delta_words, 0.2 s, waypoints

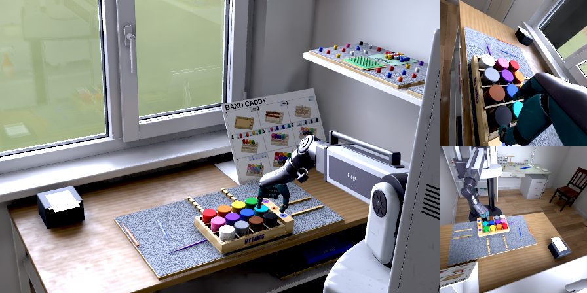R 175 895 1535, 0 100 0, -96 0 26, 32, tips 15 12 122, 15 83 123, 6 35 83, -8 32 77, -19 32 70. Base. Camera 1000, 1 41 91, 100 -3 0

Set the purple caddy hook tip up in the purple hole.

R left 1 up 4 close 1t500500500i500500500m500501502r500500501l500500501 B500500500
